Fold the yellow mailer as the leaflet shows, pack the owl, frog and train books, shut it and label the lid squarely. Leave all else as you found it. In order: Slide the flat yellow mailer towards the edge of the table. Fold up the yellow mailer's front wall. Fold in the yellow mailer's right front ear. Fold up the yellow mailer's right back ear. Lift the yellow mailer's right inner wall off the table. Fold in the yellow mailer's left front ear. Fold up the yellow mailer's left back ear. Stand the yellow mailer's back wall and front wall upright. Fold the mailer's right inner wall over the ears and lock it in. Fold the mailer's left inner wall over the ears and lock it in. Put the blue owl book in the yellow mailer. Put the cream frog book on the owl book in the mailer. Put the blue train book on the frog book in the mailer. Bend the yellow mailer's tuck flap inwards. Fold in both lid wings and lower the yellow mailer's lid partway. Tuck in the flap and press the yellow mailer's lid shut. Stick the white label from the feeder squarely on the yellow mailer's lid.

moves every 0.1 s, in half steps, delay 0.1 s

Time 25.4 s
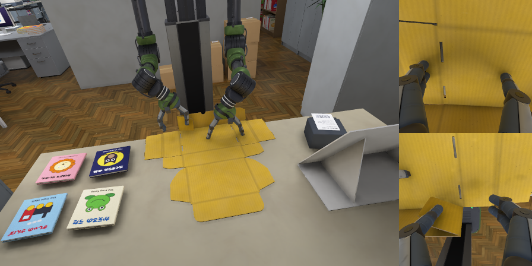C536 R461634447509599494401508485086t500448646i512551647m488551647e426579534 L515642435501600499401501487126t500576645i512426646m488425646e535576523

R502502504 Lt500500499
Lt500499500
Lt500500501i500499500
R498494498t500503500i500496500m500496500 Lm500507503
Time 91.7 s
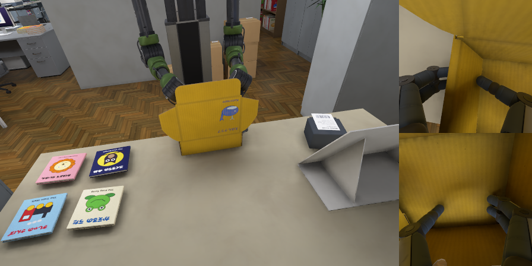C536 R484642438500600500401500485079t500451646i512547646m488547647e434576514 L524640427518586452402509480035t500526628i512474630m488474630e535579543

Rt500499500 L504510500507496493500t500498500i500502500m500502500
L504508498i500502500
L504506498504498498500
Lt500498501i500502500m500502500
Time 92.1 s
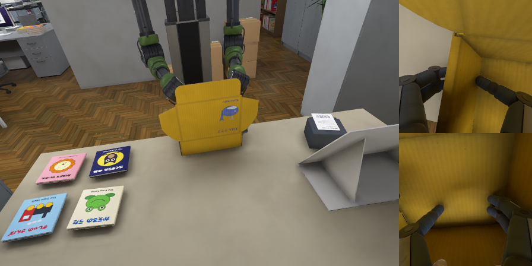C536 R484642438499600500401499485080t500450645i512548646m488548646e434576514 L525642427522587456403514478031t500524627i512476630m488476630e535578540

L502504500
Rm500498501
Rt500500501 Lt500498500i500502500m500502500
Lt500497499i500503499m500503499
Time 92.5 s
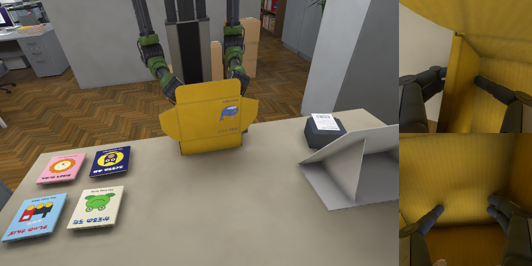C536 R485642438499600500401499485080t500451645i512548646m488548646e434576514 L525642427522587457403514478028t500523628i512477630m488477630e535578540

hold
Lt500498500i500502500m500502500
L500502498500502502500t500496499i500504499m500504499
L502500500499506506500
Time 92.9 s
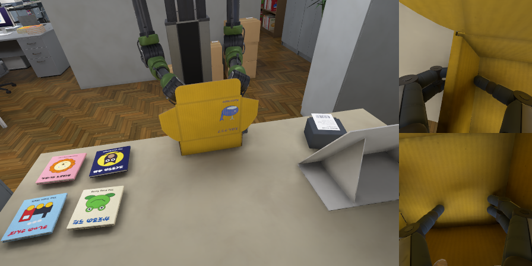C536 R485642438499600500401499485080t500451645i512548646m488548647e434576514 L525642427522587457403514478026t500522628i512478630m488478630e535578540

L502498500497506510500t500495498i500505499m500505499
Rt500500501 L504498498497506512500t500494498i500506499m500505499
L502498498499504510500t500493497m500505499
L504498498499504508500t500493497i500506499m500505499
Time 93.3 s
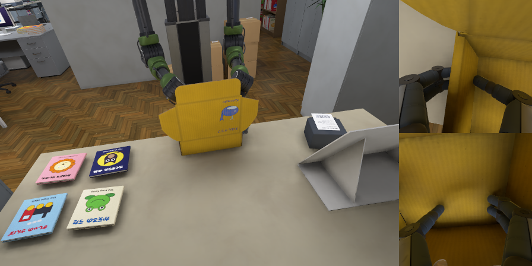C536 R485642438499600500401499485080t500451645i512548646m488548647e434576514 L526642427515588455402507482022t500520628i512481630m488481629e535578541

L504498498499504508500t500492496i500506498m500505498
L504498498499504508500t500491496i500506498m500506498
L504498498499504508500t500490495i500507497m500506498
L504498498499504508500m500506498
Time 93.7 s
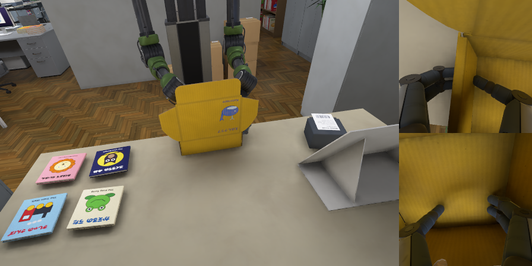C536 R485642438499600500401499485080t500451645i512548646m488548647e434576514 L526642427509588454401502484020t500519628i512482629m488482629e536578541

L506498501499504506500t500489494m500506498
Rm500497501 L506498499499504506500t500488494i500507498m500506498
L506498499497504506500m500506498
Rt500501501 L506496499497504508500t500487493i500507498m500506498
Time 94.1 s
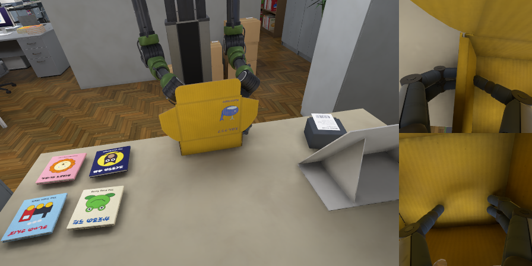C536 R485642438499600500401499485080t500451646i512548646m488548647e434576514 L526642427505588454401499486019t500520628i512483629m488483629e536578540

L508498501499504508500t500486492m500506498
L508498499499504506500t500485491i500508497m500507498
L508498499500502504500
Lt500484490
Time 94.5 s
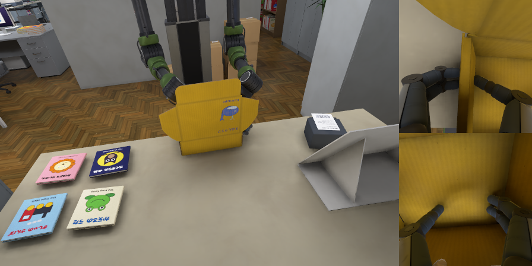C536 R485642438499600500401499485080t500450646i512548646m488547647e434576514 L527642427501588453401495488016t500519628i512485629m488485629e536578540

Rt500502501 Lt500484490i500508497m500507498
Lt500484490i500508497m500508497
Rm500498500 Li500509497
Lt500486491i500510496m500509497
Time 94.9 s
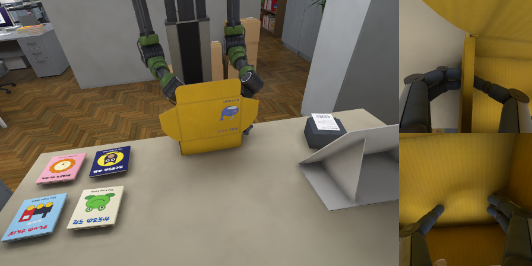C536 R485642438499600500401499485080t500451646i512548646m488548647e434576514 L527642427501588453401494488007t500512626i512488628m488488628e536578540

Rt500502500 L500496500500502502500t500488493
L500494500499504506500t500491496i500508497m500507498
L500494500498508514500
Ri500500501m500497501 L502494500498510518500i500509496m500508497
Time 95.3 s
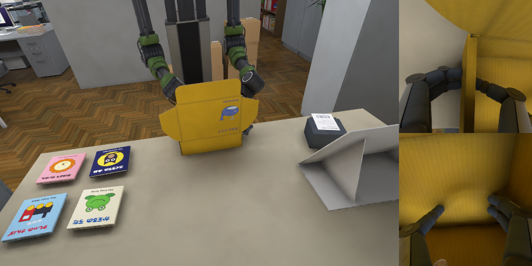C536 R485642438499600500401499485080t500451645i512548646m488548646e434576514 L527642428497588452401491490005t500510627i512488630m488488629e536578540

L502496500498510516500t500490493i500510495m500509496
L500496498499506512500t500489493
Rt500502501m500496501 Lt500487490i500511494m500510495
hold
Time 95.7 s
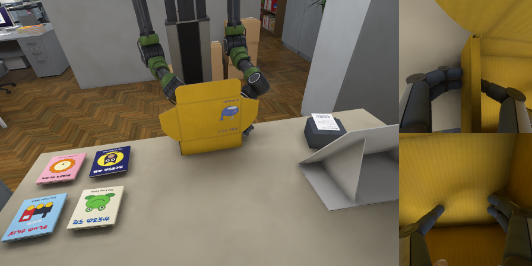C536 R485642438499600499401499485080t500451645i512548647m488548647e434576514 L527642427488587452402483494006t500511628i512488630m488488630e537578538

Lt500488492i500510495m500509496
hold
Rt500502502 L500498500498500500500t500489492i500509495m500508496
L500500500495496491500t500492495i500507497m500506498
Ri500499500 L498504500492490481500t500494496i500505498m500504498
L498506500491484473500t500495497i500504498m500503499
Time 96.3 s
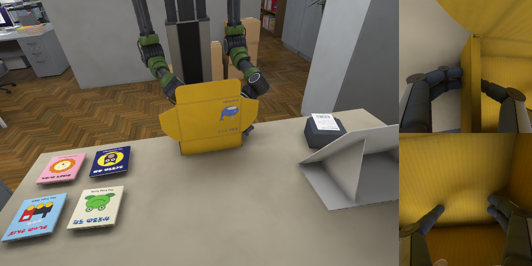C536 R485642438499600499401499485079t500451646i512548647m488548647e434576515 L527642427492586450401487493006t500511628i512489630m488488630e536578540

L500510500489482471500t500496497
Rm500496500 L500510500483488476500t500497498i500503499m500502500
L500510500476494485500t500498499
Rt500502500 L500512502473498493500
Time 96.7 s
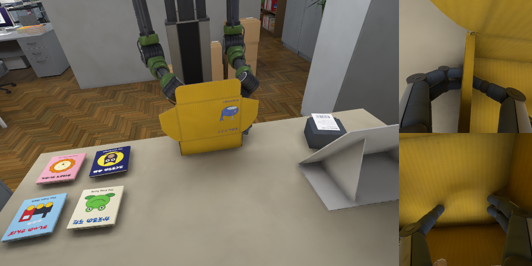C536 R485642438500600499401500485079t500451646i512547647m488548647e434576514 L528642427509583444401501485005t500511627i512489630m488489629e536579545

L500516502474500495500
Rm500496501 L500522502480500498500
L500528504486500498500
L499532506
